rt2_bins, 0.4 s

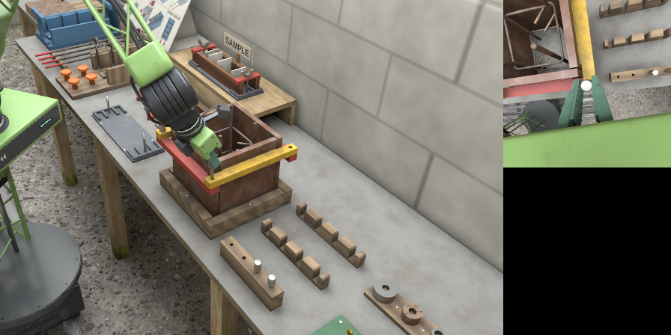R 833 -88 232, 24 38 -89, 85 -52 1, 16. Base. Camera 1168 -975 950, -21 77 -61, 95 30 5

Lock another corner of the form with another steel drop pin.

0 128 128 103 126 128 128 254 128 128 128
